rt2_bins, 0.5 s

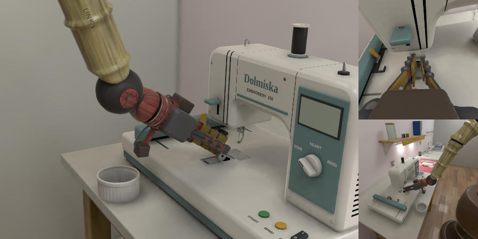R 574 407 106, 73 41 -55, 42 -90 -12, 11. Camera 399 -497 472, 9 94 -32, 100 -9 2

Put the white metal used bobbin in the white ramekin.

0 119 125 131 128 128 128 239
